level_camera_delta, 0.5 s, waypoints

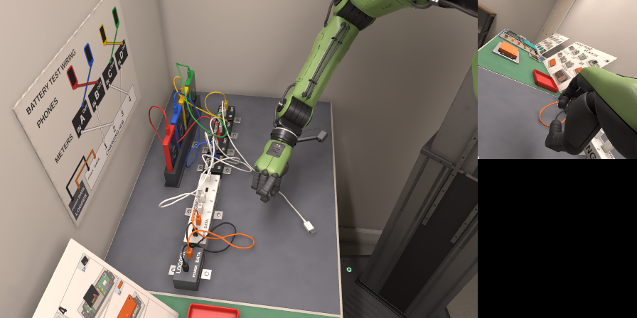R 70 747 573, -17 89 -42, -44 -46 -77, 11, tips 17 28 106, 17 66 107, 7 44 74, -10 40 66. Base. Camera 824, 0 73 69, 100 0 0

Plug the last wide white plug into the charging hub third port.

R500500500500500500501t500500500i500500500m500500500r500500500 B500500614
